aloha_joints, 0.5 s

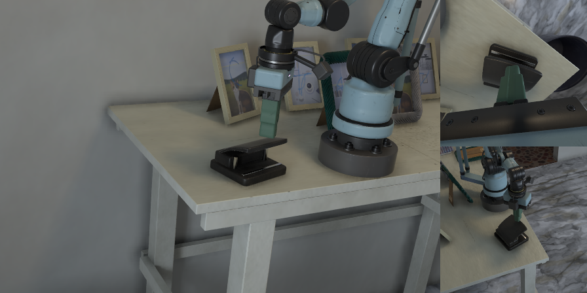R joints -49 -17 123 0 90 49, 154 178 97, 0 0 -100, 0 100 0, 0. Camera -75 1226 484, 27 -89 -37, -94 -32 9
[-0.857, -0.294, 2.155, 0.002, 1.574, 0.857, 0.00]

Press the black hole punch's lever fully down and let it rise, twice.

[-0.878, -0.175, 2.347, 0.001, 1.573, 0.878, 0.00]
